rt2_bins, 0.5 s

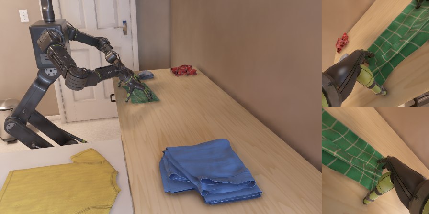R 484 -252 791, -1 -1 -100, 100 10 -1, 96, tips 16 -23 119, 21 116 120, 5 126 117, -13 105 122, -27 100 104. L 455 14 791, -1 2 -100, -100 10 1, 96, tips 16 18 120, 21 -110 122, 5 -115 120, -13 -97 122, -28 -97 106. Base. Camera 315 -1762 1423, 18 89 -41, 98 -20 -2

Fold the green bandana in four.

0 122 127 126 128 127 128 16 127 131 129 128 121 131 127 111 134 128 128 128 128 129 128 122 129 126 128 128 128 43 127 114 131 128 134 130 127 141 133 128 130 128 128 129 128 128 128 128
